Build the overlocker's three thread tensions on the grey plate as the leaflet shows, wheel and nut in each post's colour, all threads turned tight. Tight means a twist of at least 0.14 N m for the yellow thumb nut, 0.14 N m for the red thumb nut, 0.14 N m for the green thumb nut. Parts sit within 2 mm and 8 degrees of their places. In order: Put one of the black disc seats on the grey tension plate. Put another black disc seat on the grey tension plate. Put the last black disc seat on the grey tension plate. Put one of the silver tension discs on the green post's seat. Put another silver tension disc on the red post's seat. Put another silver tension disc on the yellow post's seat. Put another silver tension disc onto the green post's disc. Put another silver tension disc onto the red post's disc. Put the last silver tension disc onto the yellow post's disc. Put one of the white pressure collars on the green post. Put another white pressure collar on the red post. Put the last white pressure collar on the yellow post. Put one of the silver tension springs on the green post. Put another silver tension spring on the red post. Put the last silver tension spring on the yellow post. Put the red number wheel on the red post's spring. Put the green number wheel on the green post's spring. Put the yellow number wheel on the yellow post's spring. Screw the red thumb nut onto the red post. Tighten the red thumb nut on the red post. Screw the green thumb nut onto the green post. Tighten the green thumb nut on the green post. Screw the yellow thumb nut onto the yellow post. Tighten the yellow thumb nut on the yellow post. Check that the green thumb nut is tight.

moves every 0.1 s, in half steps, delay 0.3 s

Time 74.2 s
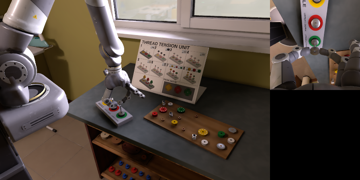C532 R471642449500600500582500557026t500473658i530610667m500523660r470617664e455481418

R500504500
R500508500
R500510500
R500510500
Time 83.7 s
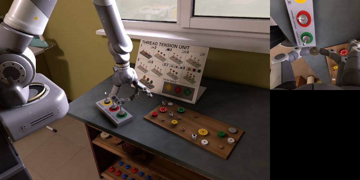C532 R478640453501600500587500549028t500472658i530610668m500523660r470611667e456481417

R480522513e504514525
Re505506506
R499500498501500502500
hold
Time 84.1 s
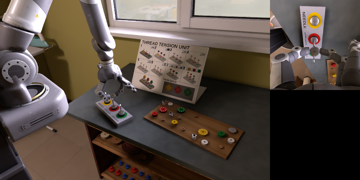C532 R461641464501600500582499557028t500472658i530610668m500523660r470611667e450481426

hold
R501504502
R501508502
R501510502
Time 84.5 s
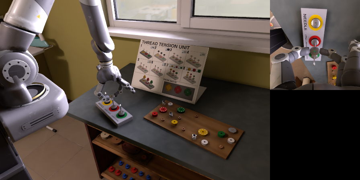C532 R460642465500600500582500557028t500472658i530610668m500523660r470611667e451482427

R500508500
R500510500
R500514500
R500530500
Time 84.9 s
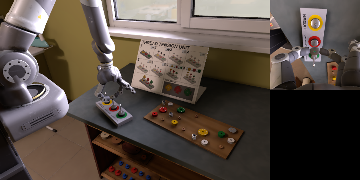C532 R461643465500600500582500557028t500472658i530610668m500523660r470611667e451483428

R500546500
R500550500
R500542500r500499500
R499524498t500501500m500499500r500499500
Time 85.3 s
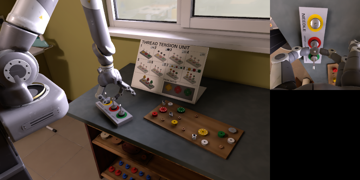C532 R460647465500600500582500557028t500472658i530610668m500523660r470611667e452486431

R500508500t500499500m500501500r500501500
Rt500498500m500502500r500501500
R500500500t500496500m500504500
Rt500496500
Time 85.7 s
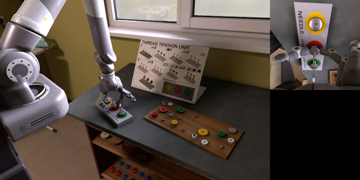C532 R460656465500600500582500557028t500472658i530610668m500523660r470610668e454492439

Rt500498500i500503498m500504500r500503498
Ri500508494r500508494
Ri500511492r500510492
R500494500i500510492r500509493
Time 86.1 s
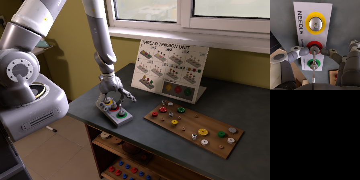C532 R460657465500600500582500557034t500469658i530610668m500527660r470611667e454492440

R500486500i500507494m500501500r500506495
R502468499r500504497
R505448496i500504496
R529428488500504500500t500499500r500503497
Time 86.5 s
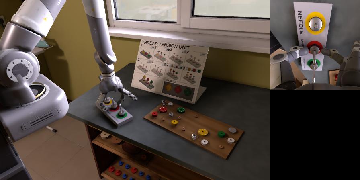C532 R460656465500600500582500557037t500469658i530621660m500529660r470621660e454492439

R556424478500510500500i500505496r500502498
R583454467498514501500r500502498
R603488460498518501500i500503497r500503497
R611510458500520503500
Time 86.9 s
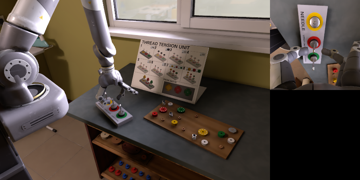C532 R463645464501600500583499556038t500468658i530621660m500530660r470623659e452484429

R613514457500520500500
R611514454500520500500
R610514457500520500500
R612514456500520497500
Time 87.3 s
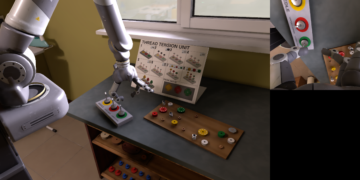C532 R484640456500600500589500545039t500468657i530625657m500530660r470623659e460484415

R612514456500520497500e546536465
R610514457499518498500
R610516457499518498500
R609514458500520497500
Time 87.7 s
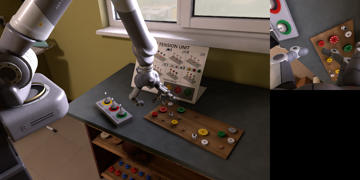C532 R508643446499600500595501531039t500468657i530625657m500530660r470623659e471491408

R610514457500520497500
R610514457502520499500
R610514457500520500500
R610514457499520498500
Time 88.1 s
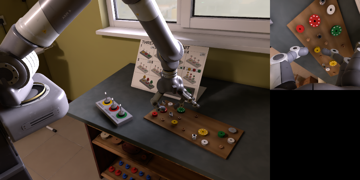C532 R532647436500600500599501517039t500468657i530625657m500530660r470623659e481500401

R609514458500518497500e538570481
R610514457500518497500e537578482
R609514458500520497500e534586492
R596514465500518497500
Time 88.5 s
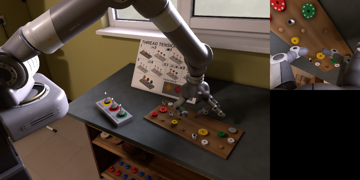C532 R557650426499600500600501502039t500468657i530625657m500530660r470623659e490514397

R584512469500516497500
R574512472500514497500
R559516478499510498500
R540516487499508498500
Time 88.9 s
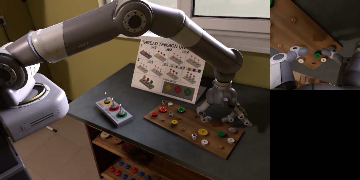C532 R579653417499600500599501487039t500468657i530625657m500530660r470623659e498533395

R521510494
R506502498
hold
hold
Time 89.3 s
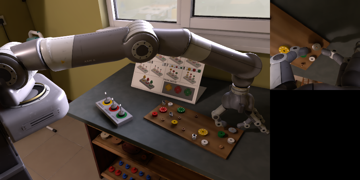C532 R592656412499600500598501479039t500468657i530625657m500530660r470623659e501553396

R500508500
R500516500
R500522500
R500524500
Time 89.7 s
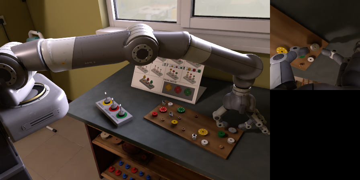C532 R593657412499600500598501478039t500468657i530625657m500530660r470623659e501554397

R500520500
R503510500
R500504500
hold
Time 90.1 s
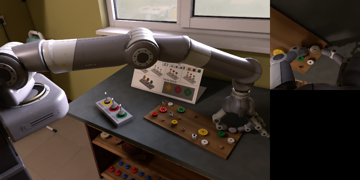C532 R592661412499600500598501478039t500468657i530625657m500530660r470623659e501557397

hold
Rt500505500m500496500r500502498
Rm500495500
Rm500495500
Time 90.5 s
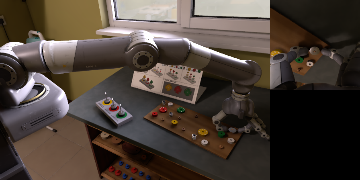C532 R593662412500600500598500478039t500468657i530625657m500530660r470623659e501559397

Rt500503500m500495500
Rt500503500m500495500
Rm500495500
Rt500499500m500499500
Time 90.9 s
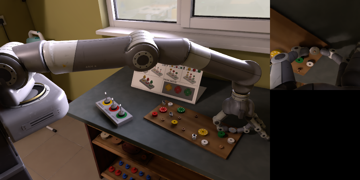C532 R593662412500600500598500478031t500472657i530625657m500526660r470622660e501559397

Rt500500499i500495504m500498499r500501499
Ri500493506r500498501
Rt500502499i500493506m500497499r500497502
Ri500493505r500498501
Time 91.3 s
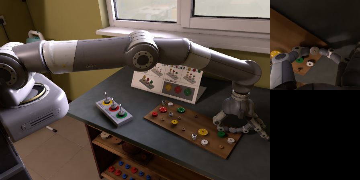C532 R593662412500600500598500478027t500473658i530625657m500523660r470622660e501559397

Ri500493505r500501499
Ri500494504m500497499
Ri500496503r500504497
R500498500
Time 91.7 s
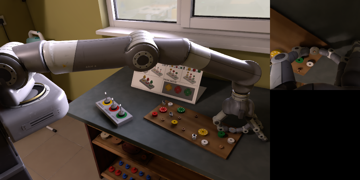C532 R593662412500600500598500478026t500473657i530616664m500522660r470613667e501559397

R500496500
R500494500
R500492500
R500488500
